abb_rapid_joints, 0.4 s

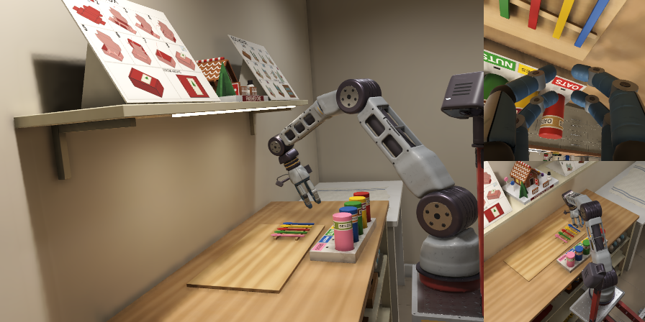R joints 27 32 87 -15 80 44, 750 -298 110, -39 -9 -92, 39 -92 -8, 16, tips 18 -16 145, 18 16 145, -18 16 145, -18 -16 145. Torso joints 329. Base. Camera 376 1289 467, 37 -92 -11, -93 -37 -9
MoveAbsJ [27.1,32.2,86.7,-15.0,80.2,43.9], vmax, fine, tool0;
g_MoveTo 16.5;
Set_thumb [18.3,-16.3,145.5];
Set_index [18.4,16.2,145.1];
Set_middle [-18.4,15.7,145.3];
Set_ring [-18.4,-16.0,145.1];
Set_torso [328.9];
Set_base [0.0,0.0,0.0];

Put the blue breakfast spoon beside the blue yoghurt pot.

MoveAbsJ [26.3,47.6,66.7,-13.7,92.5,63.8], vmax, fine, tool0;
g_MoveTo 18.6;
Set_thumb [18.3,-17.3,146.2];
Set_index [18.4,17.5,146.6];
Set_middle [-18.4,18.0,146.8];
Set_ring [-18.4,-17.6,146.5];
